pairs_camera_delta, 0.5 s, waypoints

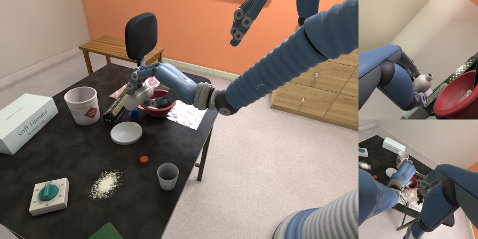R 249 -209 562, -5 76 64, -89 -33 32, 154, tips 26 -17 196, 37 167 199, 7 168 200, -22 168 194. L -133 -96 749, -81 32 50, 48 85 23, 42, tips 28 -40 198, 37 -107 200, 7 -107 199, -22 -102 193. Camera 551, 5 -76 -64

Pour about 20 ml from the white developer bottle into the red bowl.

R: position x=+0 y=+0 z=+0 rotation rx=+0.0 ry=-0.1 rz=+0.1 | L: position x=+1 y=+0 z=+2 rotation rx=-4.4 ry=-2.2 rz=+2.3 grip=-14 thumb thumb_x=+1 thumb_y=-29 thumb_z=-8 index index_x=+0 index_y=+16 index_z=-4 middle middle_x=+0 middle_y=+10 middle_z=-3 ring ring_x=+0 ring_y=+3 ring_z=-1
